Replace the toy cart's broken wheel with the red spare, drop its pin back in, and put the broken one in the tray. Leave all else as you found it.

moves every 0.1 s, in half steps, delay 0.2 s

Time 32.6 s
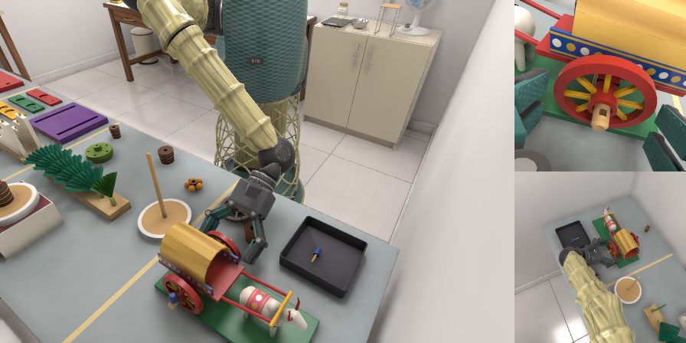C539 R486635348452551429417500556103e438531446

R524476531508494506460
R533470536515486516460
R537468534525476526460
R540468524533464538460
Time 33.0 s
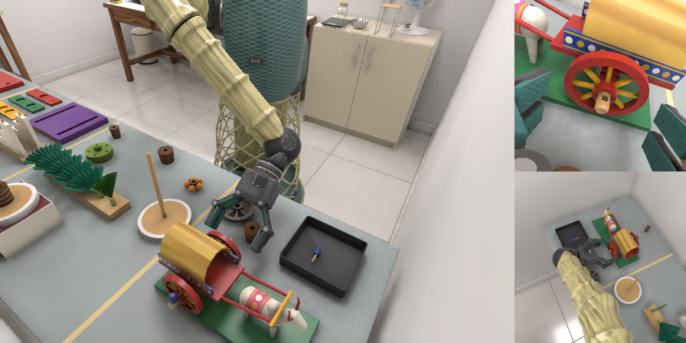C539 R490631353453553429415494552094e439527448

R540468515541454545469
R538468508544448548500
R539466504544446550500
R540468500542444549500
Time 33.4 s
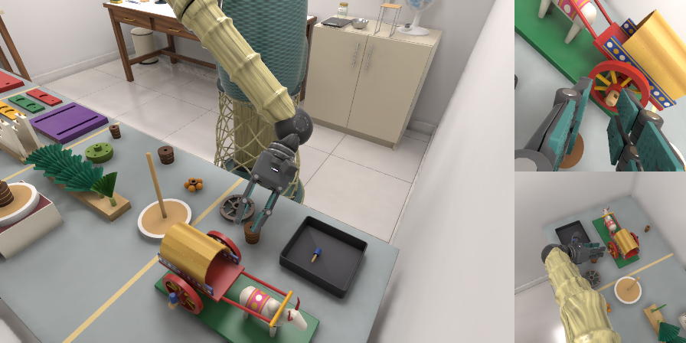C539 R498624358458558430411458519030e445518452

R541468498542442549500
R540470500539442549500
R543472499538442548500
R545476496539442546500
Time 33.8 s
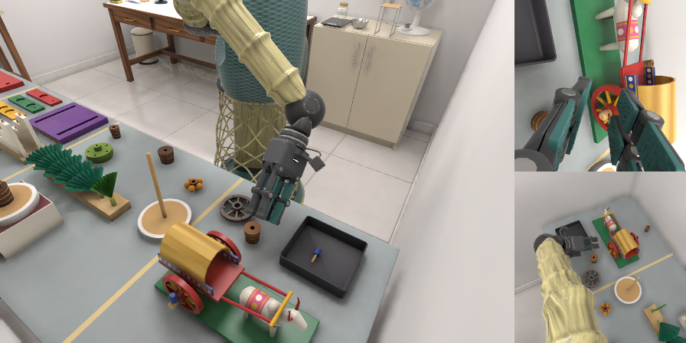C539 R507617358464565433437430466030e450510456

R545480494538442545500
R546486492536442544500
R549492492536442547500
R552500492538442545500
